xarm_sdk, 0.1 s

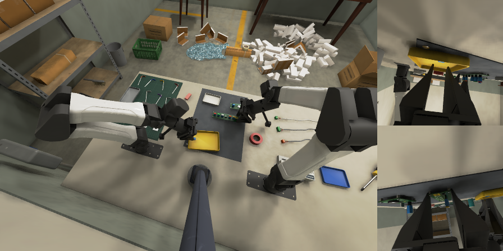R 348 -128 835, -5 70 -71, -100 -7 0, 39. L 166 79 852, 14 -73 -67, 98 19 0, 24. Camera -97 19 1448, 47 14 -87, 28 -96 0
right.set_servo_cartesian([348.2, -127.9, 835.2, 180.0, 44.7, -85.9])
right.set_gripper_position(439)
left.set_servo_cartesian([166.2, 79.2, 852.1, -179.6, 48.0, 101.0])
left.set_gripper_position(269)

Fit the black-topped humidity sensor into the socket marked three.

right.set_servo_cartesian([348.3, -128.0, 835.2, 180.1, 44.6, -85.8])
right.set_gripper_position(326)
left.set_servo_cartesian([166.1, 79.5, 838.8, -178.9, 48.3, 101.6])
